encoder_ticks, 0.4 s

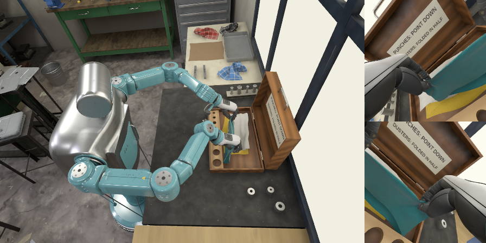R joints 101 10 -94 77 -132 71 -105, 659 -9 113, 12 0 -99, 99 0 12, 0, tips 17 42 123, 21 56 126, 4 52 123. L joints 91 38 -79 91 45 -68 58, 667 185 112, 12 0 -99, -99 0 -12, 0, tips 13 -45 122, 21 -53 125, 2 -54 125. Torso joints 221. Base. Camera 553 -555 1005, -13 63 -77, 99 5 -12
3197,2167,982,2923,543,2858,857,0,17,42,123,21,56,126,4,52,123,3080,2475,1153,3080,2562,1273,2703,0,13,-45,122,21,-53,125,2,-54,125,221,0,0,2048

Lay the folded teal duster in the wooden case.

3174,2156,968,2894,516,2830,869,0,21,75,104,19,30,112,5,43,118,3060,2466,1148,3058,2536,1299,2706,0,20,-75,105,19,-29,112,4,-42,119,221,0,0,2048
